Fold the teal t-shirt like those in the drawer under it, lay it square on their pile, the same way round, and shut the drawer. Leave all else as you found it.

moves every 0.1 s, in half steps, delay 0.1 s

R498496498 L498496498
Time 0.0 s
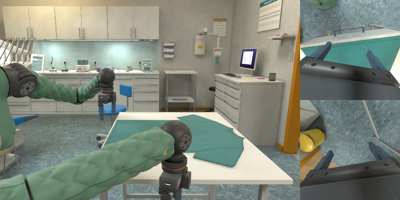C512 R514609385500600500537500593110e405567322 L444585543500600500537500593110e373574637

R492488499500496500500
R480472499500492500500
R465454497500486500500 L496498501
R455438494500482500500
R449430495500478500500
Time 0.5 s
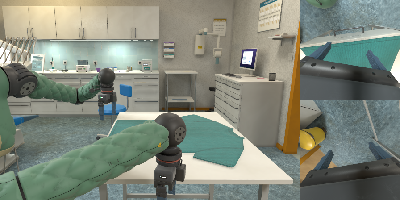C512 R508601385500600500528500596110e402564317 L444585543500600500537500593110e372574637

R447426495500476500500
R447426495502476500500e485446466
R447428495500478500500e485430464
R447424493500478500500e483432466
R447428495500478502500e484430470
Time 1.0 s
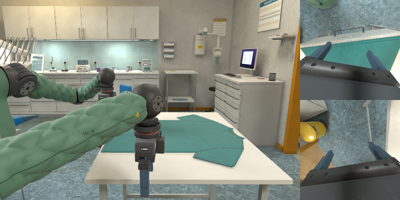C512 R494581383501600500506500600110e396550306 L444585543500600500537500593110e372574637

R447426493500476502500e480438470
R447426493502476500500e481452476
R447428495502478500500e479436477 Le506486501
R447428495500478502500e479436477 L498496498
R455438494500480502500e486460488
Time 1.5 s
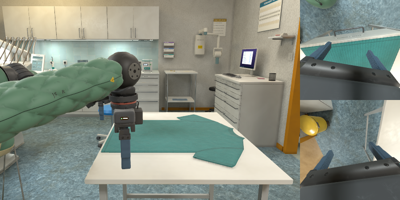C512 R480562382501600500484500599110e389532297 L444585543500600500537500593110e373574637

R465452497500484500500e491468493
R477470497500492500500e491472493
R490486497
hold
hold
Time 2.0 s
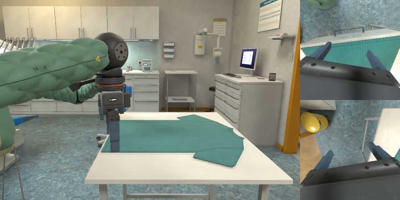C512 R475556381500600500477500597110e386526295 L444585543500600500537500593110e373574637

hold
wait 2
R494496499
R494494499
hold
hold
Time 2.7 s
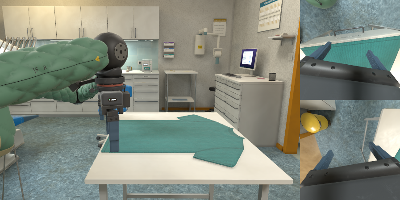C512 R475555381500600500477500597110e386526295 L444585543500600500537500593110e373574637

hold
B498502502
B491508509
B482516518
B473523527
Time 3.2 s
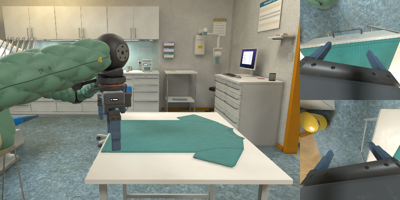C512 R475556390500600501474499597110e388526302 L439585551500600501534499594110e365574644

B466530534
B459535540
B455538545
B452540548
B452541548
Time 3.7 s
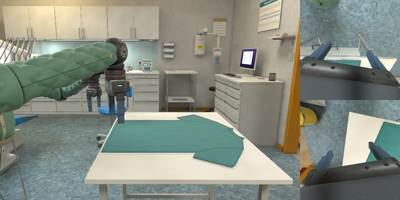C512 R468555444500600500459500591110e397525342 L408586597500600500519500598110e321574676

B452541548
B457536543
B463532538
B470526530
B479519522
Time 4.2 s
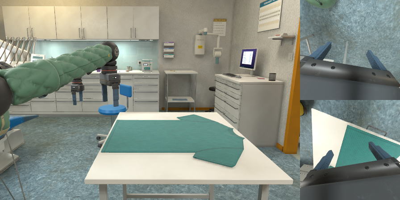C512 R454555493500600500446501584110e399526382 L372585636500600500504500600110e275573701

R501502494 B488511513
hold
hold
hold
hold
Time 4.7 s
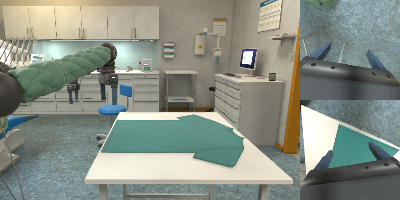C512 R453556499500600500444500583110e399526388 L367585640500600500502500600110e268573704

hold
hold
hold
hold
R490496497500496500500 L506504485496496497500e503478508
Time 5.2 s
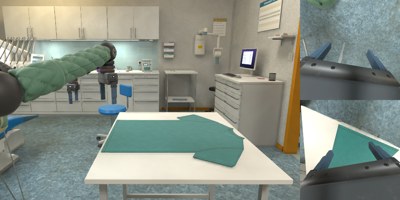C512 R452555500500600500444500583110e400526388 L367585641500600500502500600110e267574704

R480492499500490500500 L514514472487492494493e497466510
R469490498498486500500e498478498 L524522456480490489500
R461490495498482500500e493458495 L533528445476486485488
R457488496498482500500e493470493 L536530441474484485500
R459490495498482502500e498492498 L538530438472486486496
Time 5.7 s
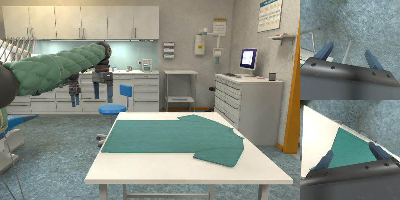C512 R444553500500600499434501575110e397520385 L374592629511598483492518598098e267572704

R459490495496480503500 L540530438472486484500
R459490495496480503500 L540530438472484484495
R457490498498480502500 L538528438472484484500
R457490496498480502500 L536530441474484483495
R459490495498482500500e496478499 L536528441474484483500
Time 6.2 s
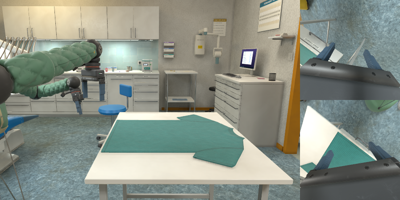C512 R433552499499600496421502561110e396519383 L386602613528588462483544588084e268580702

R459488497498482500500e491458495 L538528440472486484496
R459488495498480502500e491464495 L538528440472484484500
R459490495498480502500e496488497 L537526443474484483495
R459490495498480502500 L538528440472484484500
R459490497498480502500 L541528442472486484496
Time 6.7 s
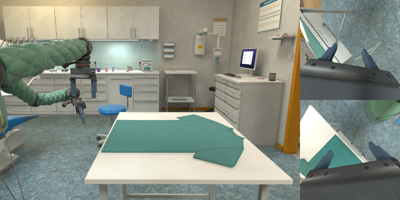C512 R423549498499600493411502545110e393511381 L397610597546571447479567571075e268597694

R459490497496480503500 L541526442474484483500
R459490497496482501500 L539526442474484485495
R459490495498482500500e494476499 L537526443472484486500
R459488495498480502500e487454494 L537526445474484483495
R457488496498480502500e492468499 L537524445474484483500
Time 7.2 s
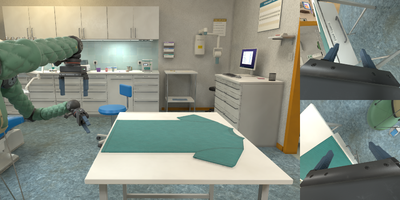C512 R412547498499600491404502527110e391505380 L408618582563548439481585549061e266624674

R459490497498482500500 L537526445474486483496
R461492495498482502500 L537528447474486485500
R461490495498480502500 L537526447472484486495
R459490497496480501500 L536526449474484485500
R459488497496482501500 L536524451474484485495
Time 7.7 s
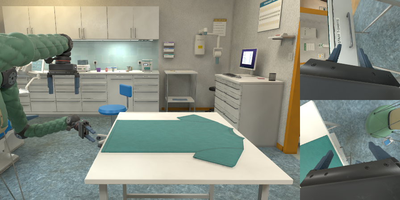C512 R402545497500599488400501509110e391503379 L419626568577523440489597523052e263646646

R457488498498480502500e498492500 L536526449474484485500
R459490497498482502500e491476495 L534524449474484485500
R467492496498484502500e494480499 L527520460478488487500
R476492499498488500500 L521514473485492492500
R486496500 L510508487494494497500
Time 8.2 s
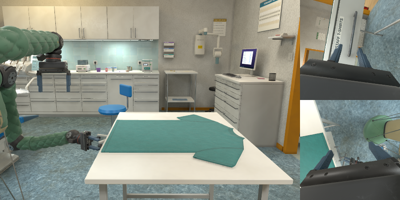C512 R392543497501599486400500494110e389498379 L427633556585501447499600501047e264656626

L501500496498498498497
L498498500500500500497
hold
hold
hold
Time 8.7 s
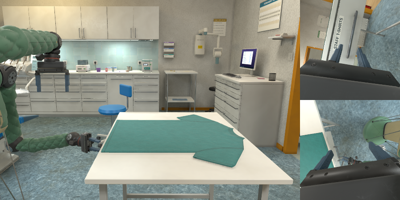C512 R392543496501599486400500493110e389498379 L428633556586501448500600500044e263657624

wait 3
R498498502 L496494501
hold
R498498502
hold
hold
L507498495
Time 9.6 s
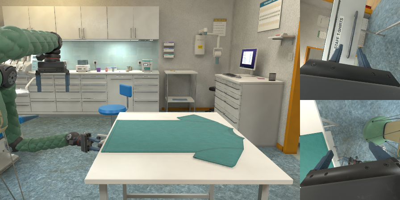C512 R392543497501599486400500493110e390498380 L427633556586501448500600500044e263657624

L517498490500500498496
L526498484
L534496479500500500494
L537496475
L537496477
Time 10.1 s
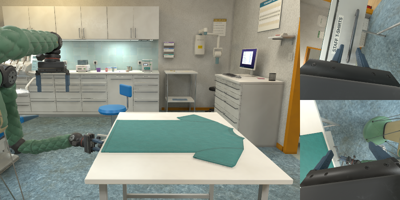C512 R392543497501599486400500493110e390498380 L435633551586500448500600500038e271660618

L530498482
L520496487
L507498495
L502496500498500500497
L498496500498500500497
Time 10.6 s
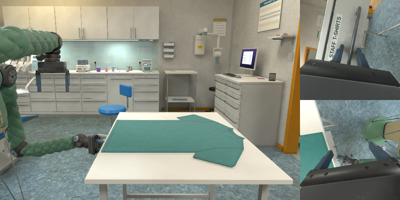C512 R392543497501599486400500493110e390498380 L440633549586500448500600500038e276661614

hold
L498498500500500498465
hold
hold
L500492500500500500500
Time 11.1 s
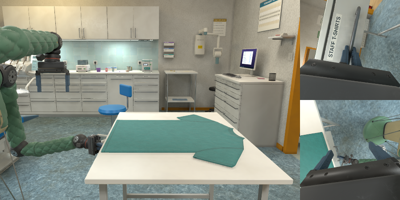C512 R392543497501599486400500493110e390498380 L440633548586500448500600500010e276661614

hold
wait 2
L496492501
L492492501
L484492500
L476492501
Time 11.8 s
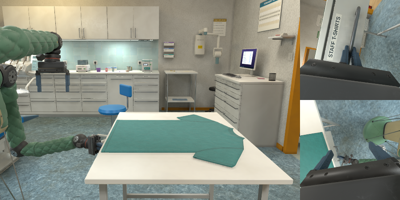C512 R392543497501599486400500493110e390498380 L440633548586500448500600500010e275661614

L466492501
L458492502
L452492502
L450492503
L444492501
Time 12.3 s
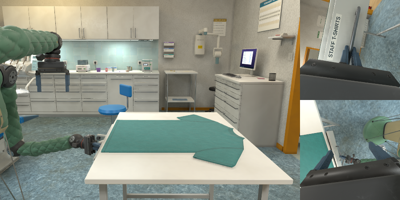C512 R392543497501599486400500493110e390498380 L432633549586500448500600500010e266660615

L438492502
L432492503
L428492504
L424492504
L424492504
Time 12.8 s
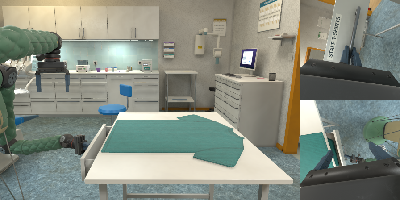C512 R392543497501599486400500493110e390498380 L416633549586500448500600500010e250656618

L424492504
L422492504
L422492504
L424494504
L422494504
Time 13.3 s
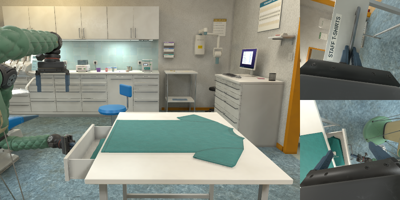C512 R392543497501599486400500493110e390498380 L398633549586500448500600500010e232647624

L424494504
L426494504
L430494505
L436494505
L440494504
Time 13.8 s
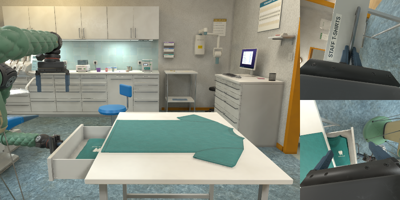C512 R392543497501599486400500493110e390498380 L380633549586500448500600500010e218635633

L446494505
L452494504
L460494505
L464494505
L470494504
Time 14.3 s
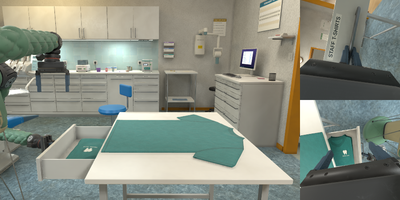C512 R392543497501599486400500493110e390498380 L369633549586500448500600500010e212627639

L476494503
L482494504
L486494504
hold
hold
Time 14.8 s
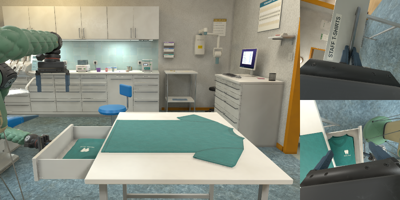C512 R392543497501599486400500493110e390498380 L366633550585500448500600500010e211625641

hold
L499494504
L508494503
L525494503
L543494502
L557494502
L567494501500502500500
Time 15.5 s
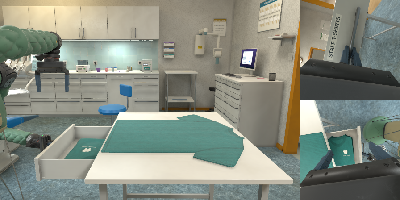C512 R392543497501599486400500493110e390498380 L372633549585500448500600500010e215632636

L572496498
L578496498
L582496497
L584496497
L586496497
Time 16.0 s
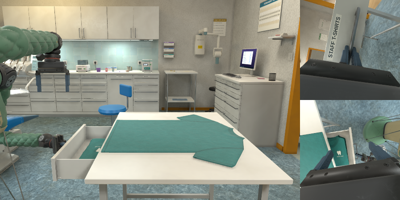C512 R392543497501599486400500493110e390498380 L392633549585501447499600500010e232646626

L588496494
L588496494
L582498495
L580498493
L574498494
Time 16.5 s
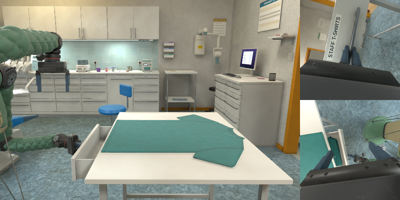C512 R392543497501599486400500493110e390498380 L413633549585501447499600500010e252656620

L568498493
L563498492
L557498492
L547498492
L539498493
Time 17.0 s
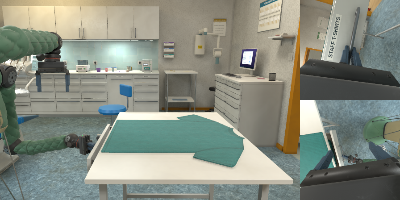C512 R392543497501599486400500493110e390498380 L429633549585501447499600500010e267660617

L533498492
L529498492
L525498493
L521498493
L519498491
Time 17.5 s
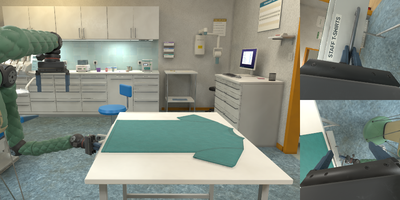C512 R392543497501599486400500493110e390498380 L436633549585501447500600500010e273660616

L515498492498498500500
L513498494
L511498494500498500500
L509498495
hold
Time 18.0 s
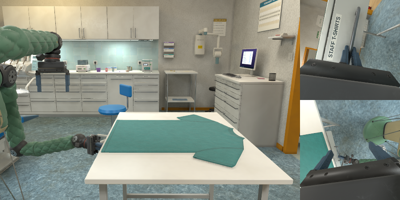C512 R392543497501599486400500493110e390498380 L439633548585501448499600500010e275661615

hold
hold
L498496500500500500500
hold
hold
hold
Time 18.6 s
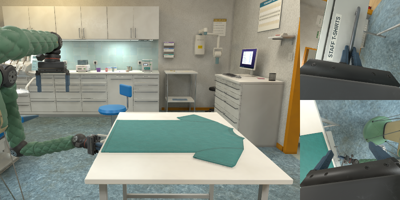C512 R392543497501599486400500493110e390498380 L439633548585501448499600500010e275661615

L498496500
hold
hold
hold
L498496500500500500534
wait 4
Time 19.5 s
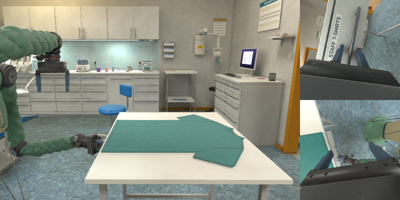C512 R392543497501599486400500493110e390498380 L439633549585501448499600500044e275661615

hold
L496498503
L487498508500498500500
L476500513
L460500521
L451496529
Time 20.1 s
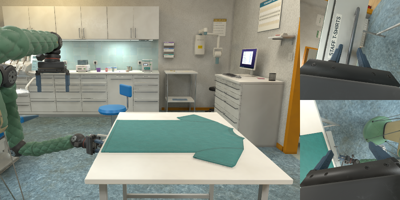C512 R392543497501599486400500493110e390498380 L435634551586501449499600500044e269660617

L444498534
L448496531
L457496524
L470496516
L485498508
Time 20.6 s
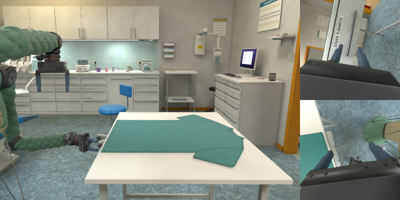C512 R392543497501599486400500493110e390498380 L422633558586501448499600500044e257654628

L494498503
L498498500
hold
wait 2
L500498498
L499498496
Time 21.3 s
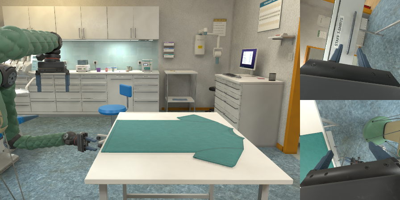C512 R392543497501599486400500493110e390498380 L421633559586501449499600500044e257653629

hold
hold
hold
R498494500 L498494500
R498488500e502496500 L498488500e506492499
R496478499e502486498 L498478500e506480501
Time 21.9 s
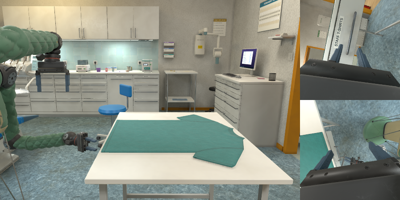C512 R392543497501599486400500493110e390497380 L421633559586501449499600500044e257653628

R496470499e502476498 L498468498e506470501
R498462498e502470500 L498460498e506464499
R498452500e502462500 L500452500e505462495
R498446500e500460500 L500448500e507464491
R498448500e500460500 L498448500e507464493
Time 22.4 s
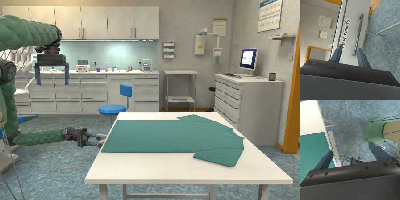C512 R392533497501599486400500493110e390487380 L421623559586501449499600500044e257643628

R498454498e500464500 L498452500e506462497
R498458498e502466500 L498458498e506462499
R498456500e502464500 L500456498e506462497
R498460500e502466500 L498460500e506462499
R498458500e502464500 L498456500e506462499
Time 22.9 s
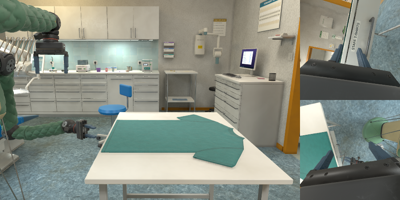C512 R392521497501599486400500493110e390476380 L422611559586501449499600500044e257632627

R496458499e502466500 L498458500e506462499
R496460499e502468498 L498460498e506462499
R498458500e502466500 L498458498e506462499
R498458500e502464500 L498458500e508462499
R498460500e502466500 L498460500e506462499
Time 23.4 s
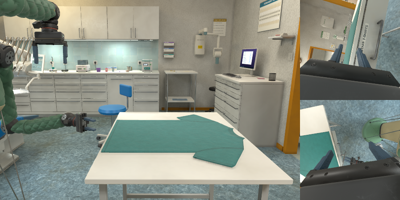C512 R392510497501599486400500493110e390464380 L421600559586501449499600500044e257621627

R498458498e502466498 L498458500e508462499
R498454498e500464498 L498454500e508462497
R496460499e502466500 L498458500e508462499
R498456500e502464500 L498456498e508462497
R498456500e502466500 L498456498e508462497
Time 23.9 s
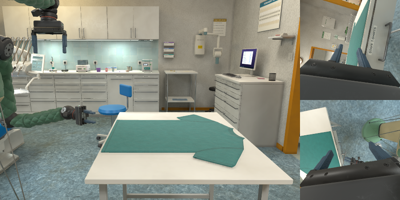C512 R392499497501599486400500493110e389453380 L421589559586501449499600500044e257610627

R498460500e502466500 L500460500e508462499
R498458500e502464500 L500458500e508460499
R496454501e502464500 L498454498e508460499
R496456499e502464500 L498454498e508460499
R498460498e502466498 L498458500e506460501
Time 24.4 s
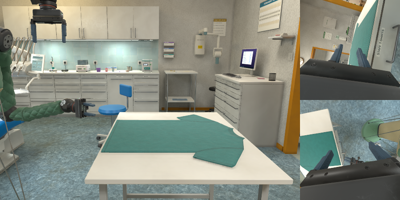C512 R392487497501599486400500493110e390442380 L422578559586501449499600500044e257599627

R498464498e502468498 L498464500e507458505
R498472500e502474500 L498474500e507462507
R498484500e502488500 L498484500e506478503
R496492501 L498492500
hold
